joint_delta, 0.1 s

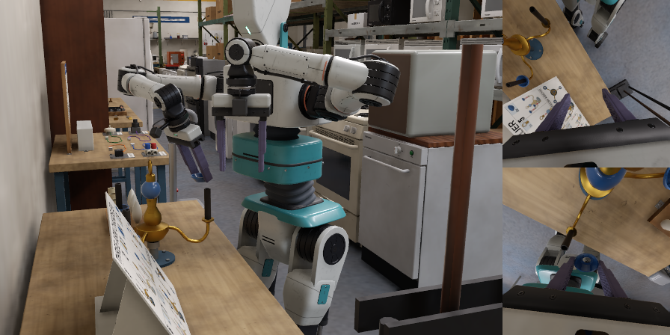R joints 97 28 -97 115 -61 87 83, 268 -78 228, -41 -1 -91, 1 -100 1, 57. L joints 113 60 -91 117 -72 101 -77, 380 260 328, 0 0 -100, -71 71 0, 78. Torso joints 393. Base. Camera 1129 1210 597, -62 -76 -22, -77 63 0

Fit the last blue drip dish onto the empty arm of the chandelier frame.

R505425518428518506508494 L500499500500500500500500
